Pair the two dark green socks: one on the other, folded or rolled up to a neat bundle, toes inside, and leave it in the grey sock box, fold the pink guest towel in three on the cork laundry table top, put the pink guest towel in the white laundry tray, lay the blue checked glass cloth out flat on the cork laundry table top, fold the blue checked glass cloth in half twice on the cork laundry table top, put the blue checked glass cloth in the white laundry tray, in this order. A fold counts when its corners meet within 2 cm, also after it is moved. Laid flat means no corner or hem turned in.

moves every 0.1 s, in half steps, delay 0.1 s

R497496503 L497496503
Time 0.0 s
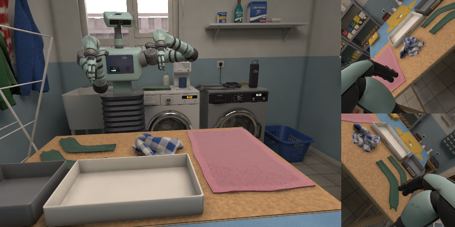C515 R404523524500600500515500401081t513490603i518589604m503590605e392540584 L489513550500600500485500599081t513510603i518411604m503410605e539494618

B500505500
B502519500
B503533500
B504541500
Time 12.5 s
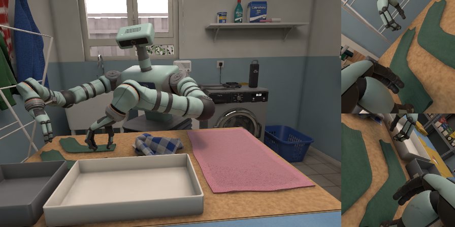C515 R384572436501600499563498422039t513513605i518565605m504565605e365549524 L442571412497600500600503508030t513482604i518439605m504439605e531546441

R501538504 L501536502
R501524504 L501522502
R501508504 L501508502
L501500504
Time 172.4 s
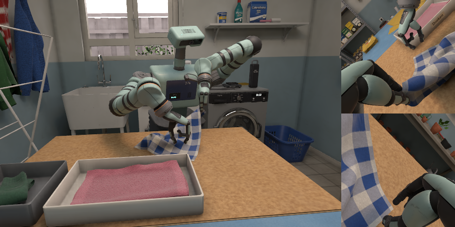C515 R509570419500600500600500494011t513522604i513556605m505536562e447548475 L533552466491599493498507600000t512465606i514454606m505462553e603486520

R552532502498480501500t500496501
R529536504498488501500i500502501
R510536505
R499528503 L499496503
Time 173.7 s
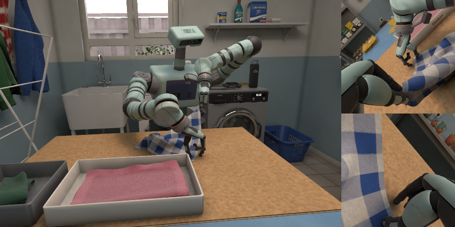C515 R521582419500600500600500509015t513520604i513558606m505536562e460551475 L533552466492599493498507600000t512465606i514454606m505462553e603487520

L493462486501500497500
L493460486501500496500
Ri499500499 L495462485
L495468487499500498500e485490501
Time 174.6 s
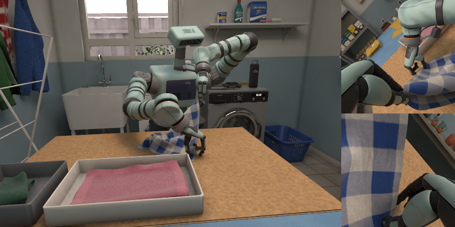C515 R521582419500600500600500509014t513520605i512558605m505536562e460551475 L531541461495600493498507600000t512465606i514454606m505462553e598482521

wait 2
Rt500503500i500498500
Rt500507500i500494500
R497502503i500494500
R494502502t500504499i501493500
R494502502i501493500
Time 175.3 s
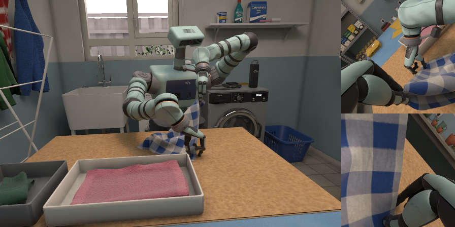C515 R520582419500600500600500509010t512522606i513554606m505536562e459551475 L531541461495600493498507600000t512465606i514454606m505462553e598482521

R494502502t500501499i501493500
R494500502i501493500
R492500503i501492499 L500498500
R492502503i501491498 L497500499
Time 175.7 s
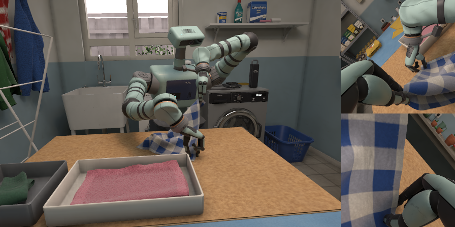C515 R519582419500600500600500510006t513524605i513549607m505536562e459551475 L531541461495600493498507600000t512465606i514454606m505462553e598482521

R492500503i501491497 L497502499
R492500503t501508498i502490496m500500499 L499502498
R494500502t502516495i503484493m500500497 L499502498
Rt502522491i504479488 L499502498
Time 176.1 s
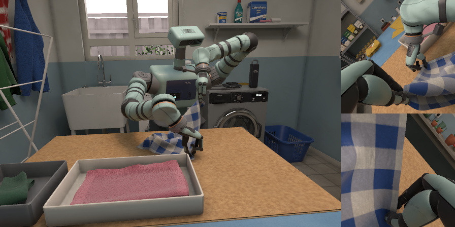C515 R518582419500600500600500509000t513527604i515539604m505536562e458552475 L531542460495600493498507600000t512465606i514454606m505462553e598482521

Rm500500497 L499500498
R499498503t503523491i505478487m500500497 L499500498
hold
Rm500500497
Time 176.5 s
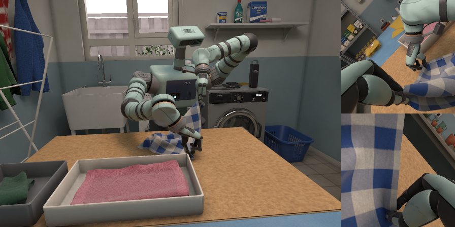C515 R518582419500600500600500509000t513530603i515538604m505537558e458552475 L531543459495600493498507600000t512465606i514454606m505462553e597483520

Rt503523491
Rm500500497
Rt503523490i505477486
Rm500500498
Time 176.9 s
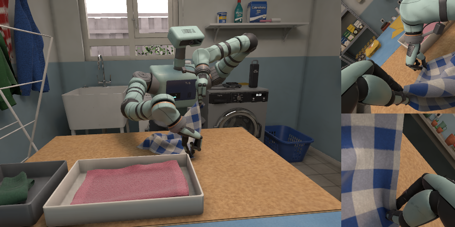C515 R518582419500600500600500509000t513531604i515539604m505537555e457552475 L531543459495600493498507600000t512465606i514454606m505462553e597483520

Rm500501498
R499496504
R498484507 L503496503
R496466508 L506496504
R494450513499502498500 L511494507
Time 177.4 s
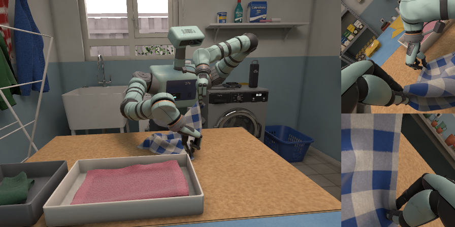C515 R518580419500600500600500510000t513531604i515539604m505538553e457551475 L531543459495600493498507600000t512465606i514454606m505462553e598483520

R493444515499506498500 L515492507501498497500
R490444521499514498500 L522492507501494497500
R487444524499520498500 L527492509499490498500
R485448524499524498500 L532490512499488498500
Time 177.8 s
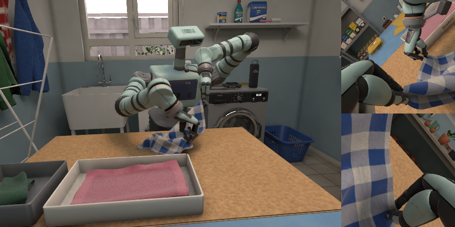C515 R516569423501600499600499502000t513531604i515539604m505538553e451549475 L535542460496600493495507600000t512465606i514454606m505462553e600482522

R485450524499526498500 L532490512501486497500
R486450526499528498500 L531492510501486497500
R485452524499528498500e470492506 L531492510501486497500
R487454524499528498500 L532492512501486497500
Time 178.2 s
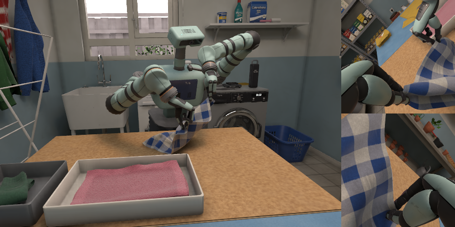C515 R512558428502600497598498481000t513531604i515539604m505538553e442546476 L542540462498600493485507599000t512465606i514454606m505462553e602480525

R488452526499526498500 L534490511501486497500
R486450526499526496500 L532490512501488497500
R485452524499528496500 L532490512501488497500
R487452524499526498500 L531490510501486497500
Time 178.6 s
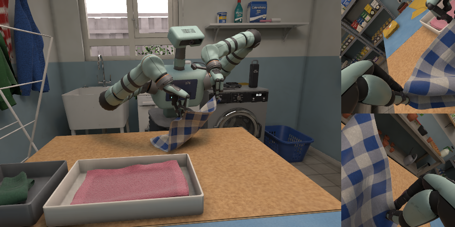C515 R509548433503600495592495461000t513531604i515539604m505538553e434542477 L549539464501600494476506597000t512465606i514454606m505462553e605478528

R487452524499526498500 L531492510501486496500
R487456522499524498500 L529492509499488496500
R490464519499520498500 L524492508499490498500
R496476512500512500500 L513494508
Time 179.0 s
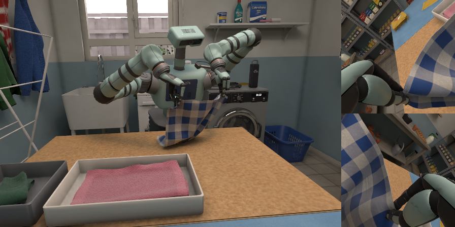C515 R506538437504600494583493444000t513531604i515539604m505538553e429535479 L556537465503600494466507594000t512465606i514454606m505462553e606476532

hold
hold
hold
L501498502
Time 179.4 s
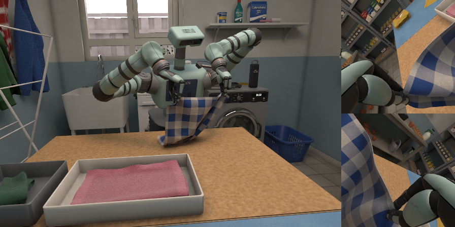C515 R506537438504600494581494441000t513531604i515539604m505538553e428532479 L557537466504600494465507593000t512465606i514454606m505462553e607476532

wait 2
R503480520500504500500 L507480512503504501500
R505462538503508501500 L513462525505508502500
R509446554508512504500 L517444536505512502500
R513434565510516505500 L522432543508516504500
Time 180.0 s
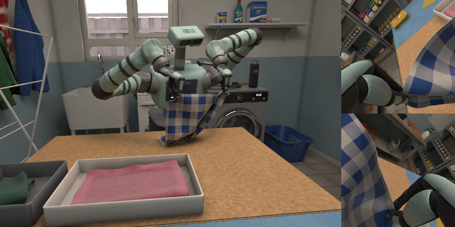C515 R506533442503600495579494439000t513531604i515539604m505538553e427528479 L558534468503600496468505595000t512465606i514454606m505462553e610475536

R513428572510518503500 L525430546510516505500
R514430574510518503500 L526432548510516503500
R513438576510516505500 L527438550510516503500e537512538
R513446583510516503500 L527446552510516503500e538518533
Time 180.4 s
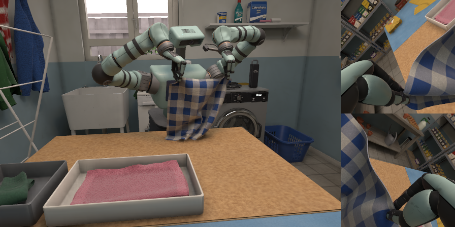C515 R509519457500600502570501429000t513531604i515539604m505538553e429512481 L563519478500600502480498598000t512465606i514454606m505462553e618474546

R515456588510516503500 L529458556510516503500e536518534
R514464593510516503500 L530466559510516503500e537524531
R515472594509514501500 L531472561509514501500
R516476596509514501500 L531476561509514501500
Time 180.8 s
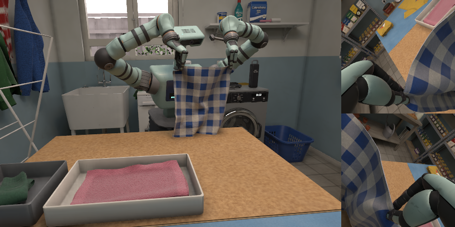C515 R512509476498600508561508421000t513531604i515539604m505538553e432497485 L570510490498600509492491599000t512465606i514454606m505462553e627478555

R515476594509514501500 L531478561509514501500
R513478589509514501500e525450523 L530478559509512501500e525524529
R510482575507512502500e523462517 L523482547508510499500
R506486553506508500500 L516488532506508500500
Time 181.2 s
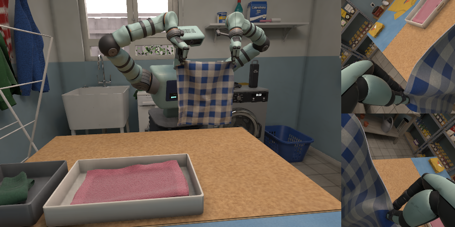C515 R516505497498599514552513416000t513531604i515538604m505538553e437484491 L577505504498599514503486599000t512465606i514454606m505462553e633483564

R503492526504504501500 L506492517504504501500
hold
hold
hold
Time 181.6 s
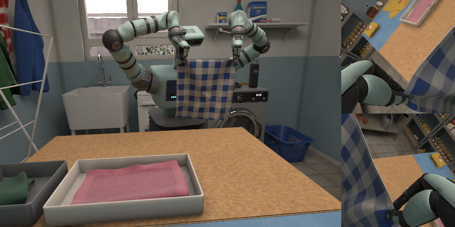C515 R517503504498599517548516414000t513531604i515538604m505538553e439479493 L579503508499598517507483598000t512465606i514454606m505462553e635485567

hold
R497496503
L497496503
R496498501
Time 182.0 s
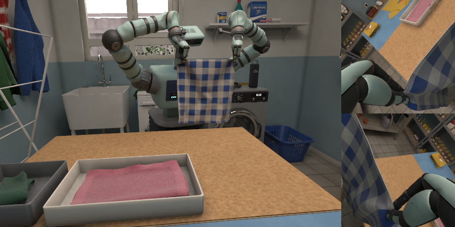C515 R517503504498598517548516414000t513531604i515538604m505538553e439479493 L579503508499598518507483598000t512465606i514454606m505462553e635485567

L496498501
hold
hold
hold
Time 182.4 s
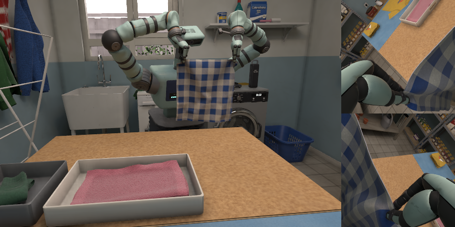C515 R517503504498598517549516414000t513531604i515538604m505538553e439479493 L579504508499598518507483598000t512465606i514454606m505462553e635484566

hold
hold
hold
hold
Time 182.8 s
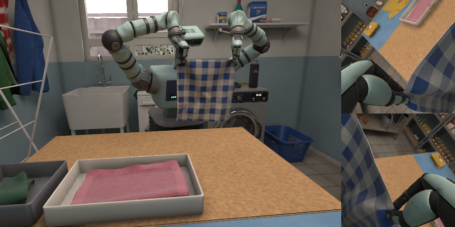C515 R517503504498599517549516414000t513531604i515538604m505538553e439479493 L579504508499598518507483598000t512465606i514454606m505462553e635484566

hold
hold
hold
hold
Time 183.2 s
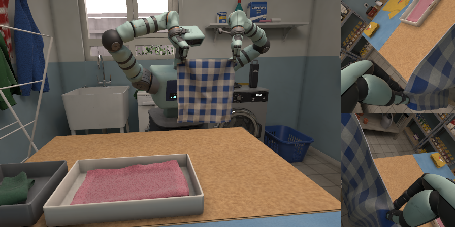C515 R517503504498598517549516414000t513531604i515538604m505538553e439479493 L579504508499598518507483598000t512465606i514454606m505462553e635484566

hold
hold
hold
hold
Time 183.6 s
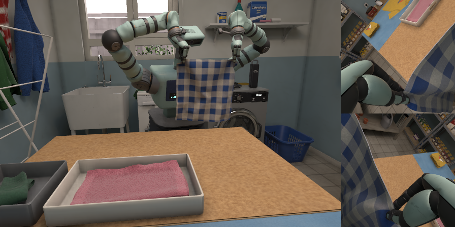C515 R517503504498598517549516414000t513531604i515538604m505538553e439479493 L579504508499598518507483598000t512465606i514454606m505462553e635484566

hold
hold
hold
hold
